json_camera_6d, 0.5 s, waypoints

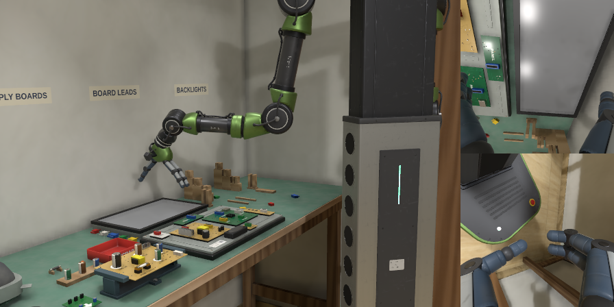R 582 402 1717, -65 74 14, -72 -67 18, 28, tips 0 -23 129, 12 22 131, -12 22 131. L -239 112 1660, 3 99 14, -84 -6 55, 126, tips 0 102 127, 12 -102 129, -12 -101 129. Base. Camera 1267, -2 -99 -15
{"right": {"position": [0.582, 0.402, 1.717], "rotation": [-0.224, -0.019, -0.974, -0.723, -0.668, 0.179], "gripper": 0.028, "thumb": [0.000, -0.023, 0.129], "index": [0.012, 0.022, 0.131], "middle": [-0.012, 0.022, 0.131]}, "left": {"position": [-0.239, 0.112, 1.660], "rotation": [-0.549, 0.133, -0.825, -0.835, -0.056, 0.547], "gripper": 0.126, "thumb": [0.000, 0.102, 0.127], "index": [0.012, -0.102, 0.129], "middle": [-0.012, -0.101, 0.129]}, "base": [0.000, 0.000, 0.000]}

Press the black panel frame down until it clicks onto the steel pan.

{"done": true}
